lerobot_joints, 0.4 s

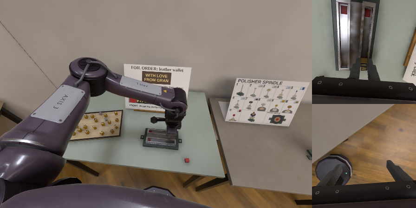R joints 6 15 69 98 1 -114 -48, 223 -640 86, 0 0 -100, -39 -92 0, 110. L joints 92 11 -111 94 -69 -8 89, 452 -1 67, 14 1 -99, 99 9 14, 16. Torso joints 796. Base. Head 11 49. Camera 132 13 655, 64 13 -75, 20 -98 0
{"right_j1.pos": 5.7, "right_j2.pos": 15.4, "right_j3.pos": 69.3, "right_j4.pos": 98.1, "right_j5.pos": 1.0, "right_j6.pos": -114.5, "right_j7.pos": -48.2, "right_grip.pos": 100, "left_j1.pos": 91.8, "left_j2.pos": 10.6, "left_j3.pos": -110.7, "left_j4.pos": 94.5, "left_j5.pos": -69.4, "left_j6.pos": -8.1, "left_j7.pos": 89.0, "left_grip.pos": 14, "t1.pos": 796.3, "forward.pos": 0.0, "left.pos": 0.0, "turn_left.pos": 0.0, "pan.pos": 11.4, "tilt.pos": 48.7}

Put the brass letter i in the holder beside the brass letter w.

{"right_j1.pos": 5.7, "right_j2.pos": 15.4, "right_j3.pos": 69.4, "right_j4.pos": 98.1, "right_j5.pos": 1.0, "right_j6.pos": -114.5, "right_j7.pos": -48.3, "right_grip.pos": 100, "left_j1.pos": 90.1, "left_j2.pos": 9.5, "left_j3.pos": -110.1, "left_j4.pos": 87.6, "left_j5.pos": -69.8, "left_j6.pos": -0.8, "left_j7.pos": 83.7, "left_grip.pos": 0, "t1.pos": 796.3, "forward.pos": 0.0, "left.pos": 0.0, "turn_left.pos": 0.0, "pan.pos": 11.2, "tilt.pos": 48.7}
